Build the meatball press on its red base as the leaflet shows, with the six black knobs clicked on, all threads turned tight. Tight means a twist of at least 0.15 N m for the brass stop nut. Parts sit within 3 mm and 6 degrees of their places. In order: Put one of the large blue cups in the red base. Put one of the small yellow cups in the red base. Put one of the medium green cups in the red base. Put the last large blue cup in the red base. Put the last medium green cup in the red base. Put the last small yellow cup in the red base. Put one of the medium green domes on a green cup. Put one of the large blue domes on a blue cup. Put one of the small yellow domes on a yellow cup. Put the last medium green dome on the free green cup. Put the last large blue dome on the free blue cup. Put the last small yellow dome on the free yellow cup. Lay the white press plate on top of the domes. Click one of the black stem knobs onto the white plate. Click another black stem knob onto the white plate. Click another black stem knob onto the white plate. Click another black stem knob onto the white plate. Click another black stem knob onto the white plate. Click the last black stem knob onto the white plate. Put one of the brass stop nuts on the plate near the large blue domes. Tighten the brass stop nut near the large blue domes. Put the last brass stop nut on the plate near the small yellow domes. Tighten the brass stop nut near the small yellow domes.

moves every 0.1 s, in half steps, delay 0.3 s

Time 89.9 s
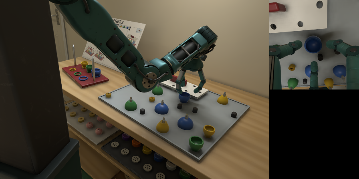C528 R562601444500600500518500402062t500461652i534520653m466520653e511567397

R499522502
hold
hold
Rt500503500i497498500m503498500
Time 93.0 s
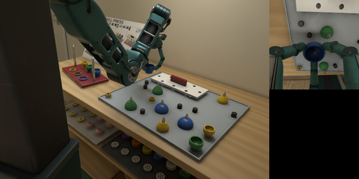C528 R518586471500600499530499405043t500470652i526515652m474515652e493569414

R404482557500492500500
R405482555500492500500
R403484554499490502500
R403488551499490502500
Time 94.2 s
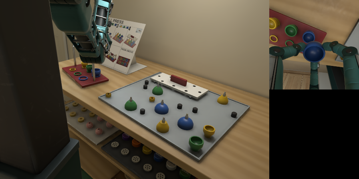C528 R456582501499600497551498414043t500470652i526515652m474515652e463562431

R467564459503492500500
R482550474503496500500
R493528489
R497510497500498500500
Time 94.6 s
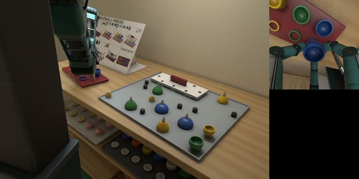C528 R443597492500600499560499420043t500470652i526515652m474515652e459571420

R500500500
hold
hold
hold
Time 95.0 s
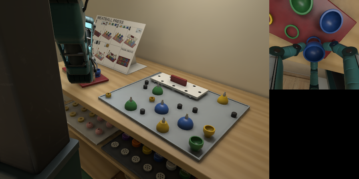C528 R441602490500600500561500421043t500470652i526515652m474515652e459573417

R500506500
R499512502
R497516500
R498516499
R500514500502500501500
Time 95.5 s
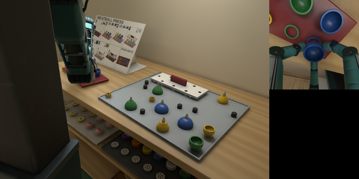C528 R441603490500600500561500421043t500470652i526515652m474515652e459573417

R500510500
R500510500
R500510500
R500510500
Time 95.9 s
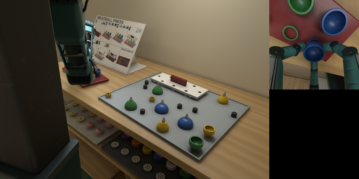C528 R441606490500600501561501421043t500470652i526515652m474515652e459574415

R500510500
hold
hold
hold
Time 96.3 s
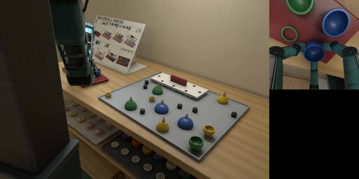C528 R441608490500600501561501421043t500470652i526515652m474515652e459575415

Rt500506498i492495497m508495497
Rt500499500i499500500m501500500
Ri501500500m499500500
Rt500499500i501501500m499501500
Rt500498500i502501500m498501500
Rt500497500i502501500m498501500
Rt500495500i505503500m495503500
hold
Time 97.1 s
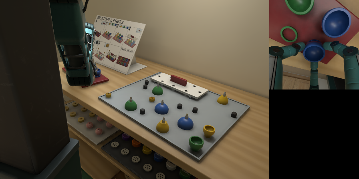C528 R441608490500600501561501421048t500468652i528516652m472516652e459575414

hold
hold
R500488500
R500466500t500499500
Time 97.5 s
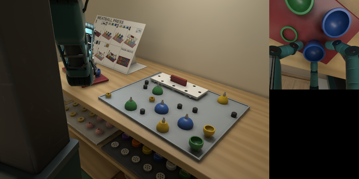C528 R441608490500600501561501421058t500463652i533519652m467519652e459575415

R509452502500496500500
R525448505498490499500
R541458504498484499500t500504500i496498500m504498500
R556474496500478500500
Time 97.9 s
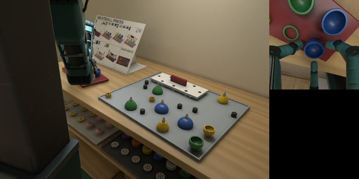C528 R442602490499600501562501422059t500462652i533519652m467519652e459573417

R557488473500478500500t500504500
R543496444498486499500t500503500i495497499m505497499
R526500417498496499500t500501500i499500500m501500500
R515500400500506500500
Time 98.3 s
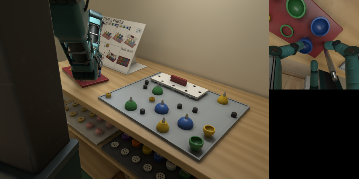C528 R452596488500600501572501431052t500466652i530517652m470517652e464572419

R513498393500514500500
R516498390500520500500
R530500397499526502500
R551502407499530502500
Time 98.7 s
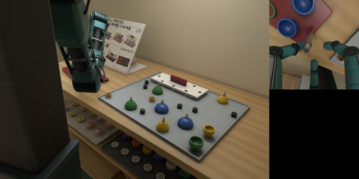C528 R456596469500600502571501429049t500467652i528516652m472516652e466580404

R571502421499534502500
R587504435500534500500
R600504448500536500500
R603504457500536500500
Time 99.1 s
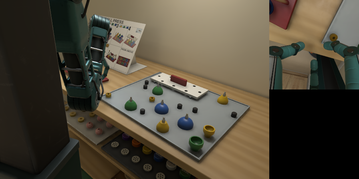C528 R466596449499600503555502417049t500467652i529517652m471516652e467585387

R603504457500536500500
R603504454501536498500
R598502447501536498500
R596502440501538498500
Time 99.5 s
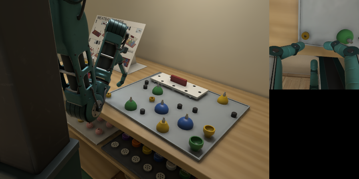C528 R487596439499600504532504405049t500467652i529517652m471516652e469586380

R591502433501540498500
R587502430500538497500
R584502424501538496500
R582500420501540496500
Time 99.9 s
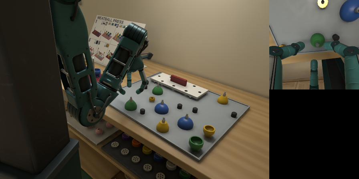C528 R507597426500600506506506400049t500467652i529517652m471516652e471586377

R579498417500540497500
R577498416500540497500
R577498416497538497500
R574500416496534499500
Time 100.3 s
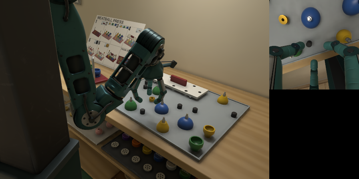C528 R524597410503600507479507403049t500467652i529517652m471516652e473586374

R573500415496532499500t500497500i503502500m497502500
R573502412496530502500
R573506412496526505500
R570512415495524506500
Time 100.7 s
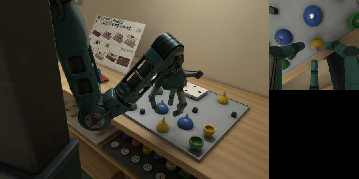C528 R539596392505600505455506411051t500466652i529517652m471517652e480585372

R560516427495520506500
R540522450495512503500
R521520473496506502500
R508510491
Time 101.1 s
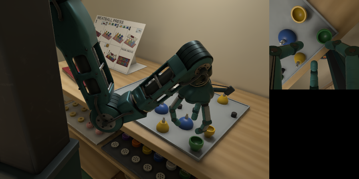C528 R553599375501600502441502420056t500464652i532518652m468518652e491582367

hold
hold
R500500500
R500504500
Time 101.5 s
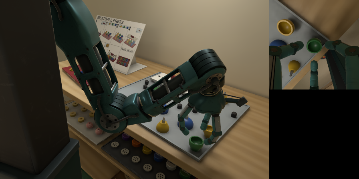C528 R556601371500600500439500421056t500464652i532518652m468518652e492582366

R498518499
R496534499
R496540499
R497536500
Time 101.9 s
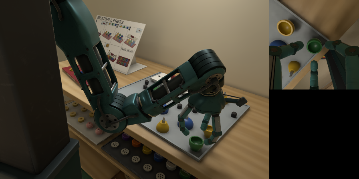C528 R556603371500600500439500421056t500464652i532518652m468518652e491582366

R500522500
hold
hold
Rt500502500i498499500m502499500
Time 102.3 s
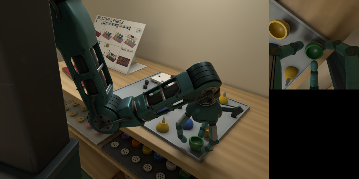C528 R555610371500600500439500421056t500464652i532518652m468518652e487583367

Rt500504500i496498500m504498500
Ri496498500
Rt500504500i496498500m504498500
Rt500504500i496498500m504498500
Rt500504500i496498500m504498500
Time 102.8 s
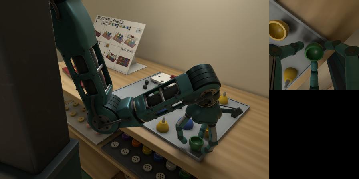C528 R555610371500600500439500421050t500467652i529517652m471517652e487583367

Rt500504500i496498500m504498500
Rt500499500i496498500m500500501
Rt500504499i494497498m506497498
Rt500509497i489493495m512493495
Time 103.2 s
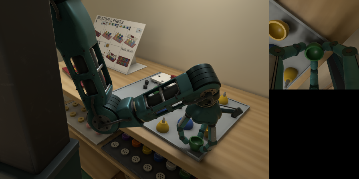C528 R555610371500600500439500421041t500471652i525515653m475515653e487583367

Rt500514495i484491492m517490492
hold
hold
R500478500i486492494
R497456503
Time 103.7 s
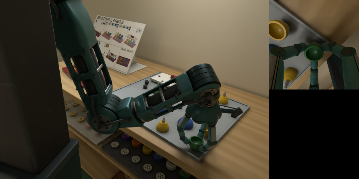C528 R555610371500600500439500421038t500472652i523513652m476514652e487583367

R494448516501498498500
R487452534501494498500
R472460560501488498500
R458472583501484498500
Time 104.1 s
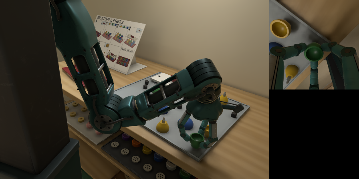C528 R555604372500600500439500421038t500472652i523513652m476514652e490583367

R451484595503482497500
R448488595503480497500
R443492594501478498500
R439494590503478500500
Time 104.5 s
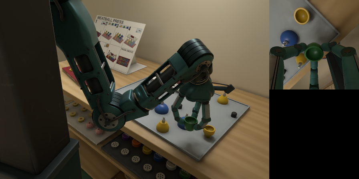C528 R548597386502600501446502416038t500472652i523513652m476514652e487583371

R434494586503478500500
R431492583502476501500
R427492582502476501500
R425494578502476501500
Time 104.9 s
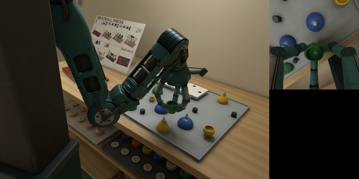C528 R536595405504600502460503408038t500472652i523513652m476514652e481585376

R422494575500476500500m515490493
R419494573500474500500m515490493
R418492572502474501500m515490493
R416492570500476503500m515489493
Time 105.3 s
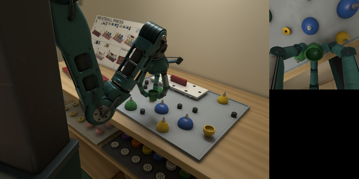C528 R520594422503600502477503403038t500472652i523513652m476514652e477585380

R416492567500476500500m515489493
R413492565500474500500m515489493
R411490564500474500500m515489493
R411488561500474500500m515489493
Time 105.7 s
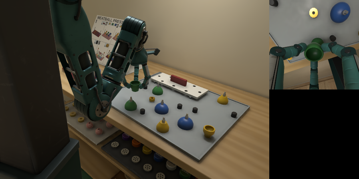C528 R503592437503600502495502400038t500472652i523513652m476514652e474585385

R408488558500474497500m515489493
R406488557500474497500m515489493
R405486555501476498500m515489493
R405486553501476498500m515489493
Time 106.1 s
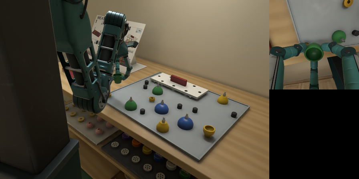C528 R484590450504600502514501401038t500472652i523513652m476514652e470583393

R405486553501478498500m515489493
R408488552501478498500m515489493
R409490557500480500500m515489493
R410494562500482500500m515489493
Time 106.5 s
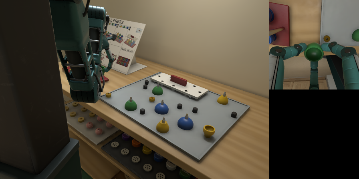C528 R464587462506600503531500405038t500472652i523513652m476514652e463580403

R417502569499484502500m515489493
R428512575497484503500m515489493
R443524585498486506500m515489493
R459536591499488507500m515488493
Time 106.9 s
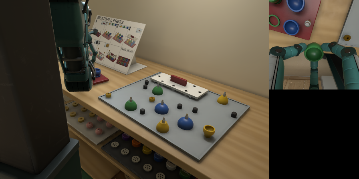C528 R445586474507600503544499410038t500472652i523513652m476514652e455575413

R473548590501490508500m515488493
R482554585501492508500m514488493
R492550562499496507500m514488493
R499540538m514488493
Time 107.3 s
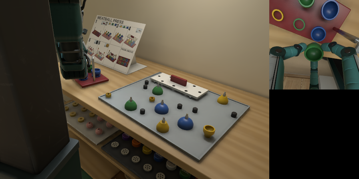C528 R433592492504600500553498415038t500472652i523513652m476514652e452568423

R504522517m514488493
R503506505i487491494m514488493
R503500500i487491494m514488493
R501500498502498501500i487491494m514488493
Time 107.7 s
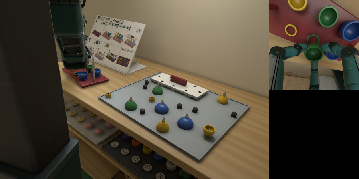C528 R431601503501600499555499417038t500472652i523513652m476514652e452564428

Ri487491494m514488493
R500500500500500500500i487491494m514488493
R502502501i487491494m514488493
R502506501i487491494m514488493
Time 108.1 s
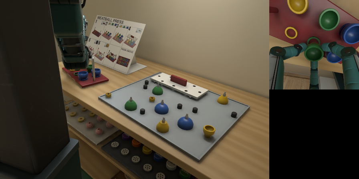C528 R431601503500600500556500417038t500472652i523513652m476514652e453565427

R502512501502500501500i487491494m514488493
R499516502i487491494m514488493
R500518503502500501500i487491494m514488493
R500514500i487491494m514487493
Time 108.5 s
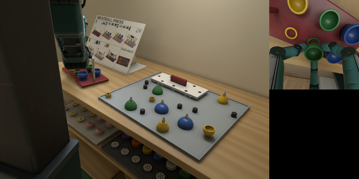C528 R431602504500600500556500417038t500472652i523513652m476514652e453565427

R500512500i487491494m514487493
R500510500i487491495m514487493
R500510500i487491495m514487493
R500510500i487491494m514487493
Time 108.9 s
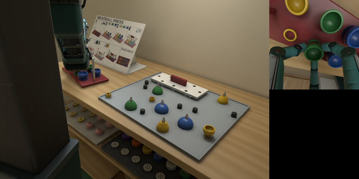C528 R431606504499600501556501417038t500472652i523513652m476514652e453566426

R500508500i487491494m514487493
R502508501i487491494m514487493
Ri487491494m514487493
Ri487491494m514487493
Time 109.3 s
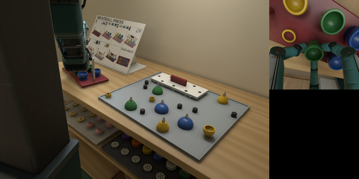C528 R431608504499600501556501417038t500472652i523514652m476514652e453566426

Ri487491494m514487493
Ri487491494m514487493
Ri487491494m514487493
Rt500506498i493496498m507493497
Rt500499500i499500500m501500500
Ri501500500m499500500
Rt500499500i501501500m499501500
Rt500498500i502501500m499501500
Rt500497500i502501500m498501500
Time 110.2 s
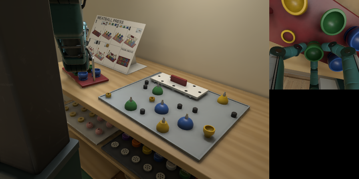C528 R431608504499600501556501417042t500471652i525514652m474515652e453566426

Rt500496500i505503500m496502500
Rt500497500
Rt500498500
hold
R498488499t500499500
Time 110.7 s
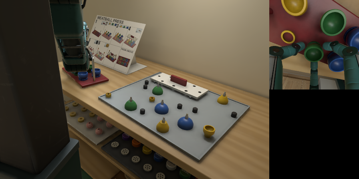C528 R431608504499600501556501417051t500467652i529517652m470517653e453566426

R500468500
R510450503500502500500
R529442506499508502500
R556444508499514502500t500504500i496498500m504498500
R582452512497518500500
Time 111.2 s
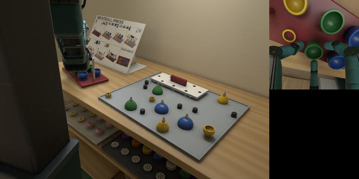C528 R431604504499600501556501417053t500465652i530517652m470518653e453565427

R600462509497522500500t500501500i498499500m502499500
R605470503497526500500t500505499i493496498m507496498
R607474492498526499500t500501500i498499499m502499499
R605478479498526499500t500505499i493496498m507496498
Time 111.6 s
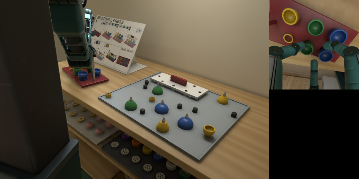C528 R444593506498600500546501411046t500469652i527516652m472516653e460562431

R601484465498524499500t500499501i503501501m498501501
R597488451498524499500
R592494439498524499500
R585496431501524498500
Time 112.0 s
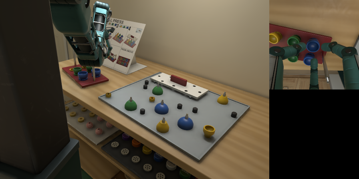C528 R467588503498600500529500404036t500472652i522513651m477513651e469563429

R581500424501522498500
R576504420498520499500
R573506418498520499500
R572506417498522499500
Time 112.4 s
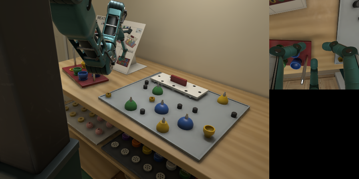C528 R486586490499600501512501401043t500470653i526515652m474515652e477570420

R570508415498522499500
R569508414498522499500
R567508413498520499500
R569508414498522499500
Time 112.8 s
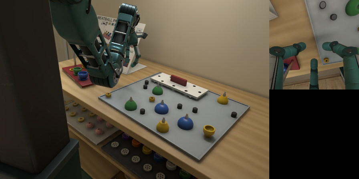C528 R501587473499600501496501400043t500470653i526515652m474515652e482575409

R569510414498522499500
R567508415498522499500
R570508415498522499500
R570508415497522500500
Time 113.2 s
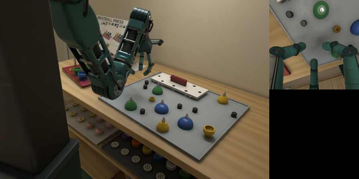C528 R516589454500600501480501402043t500470653i526515652m474515652e485579398

R569508414497522500500
R567510415498522499500
R567510415500522500500
R569510414500522500500
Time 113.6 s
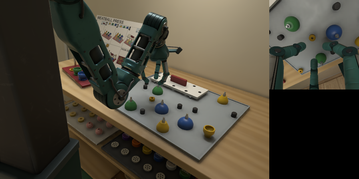C528 R531591436500600501464501407043t500470653i526515652m474515652e489581390

R569510414498522499500
R569512414498522499500
R569512414498522499500t500497500i503502500m497502500
R569512414498522499500
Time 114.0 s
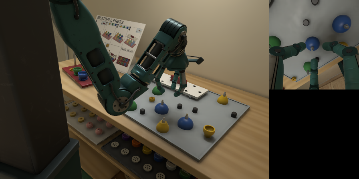C528 R545593418500600501450501413043t500470653i526515652m474515652e493581382

R567514415498522499500i502501500
R567518418498520499500
R556522432498518499500
R538524453498512499500
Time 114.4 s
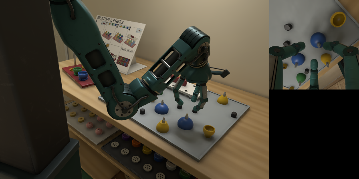C528 R560596400500600501437501423049t500467653i529516652m472516652e499579376

R519522474498506499500
R508510491498502499500
R501502498
hold
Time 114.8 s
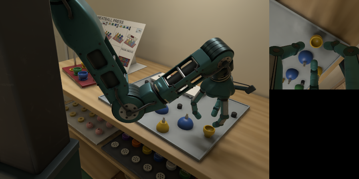C528 R570601387499600501428500430049t500467653i529517652m471517652e502578372

hold
R499520502
R497538503
R497542503
